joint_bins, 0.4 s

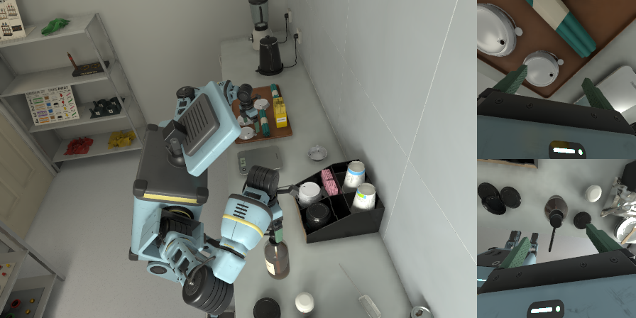R joints 159 57 -100 112 -56 106 38, 377 -280 308, 0 -1 -100, 35 -94 1, 110. L joints 114 94 -88 112 90 -91 46, 368 522 78, 4 0 -100, 47 -88 2, 108. Torso joints 436. Base. Camera 368 -860 1165, -6 72 -69, 99 -7 -15

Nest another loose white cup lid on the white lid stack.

128 128 128 128 128 128 128 254 144 147 110 133 127 123 120 250 128 128 128 128
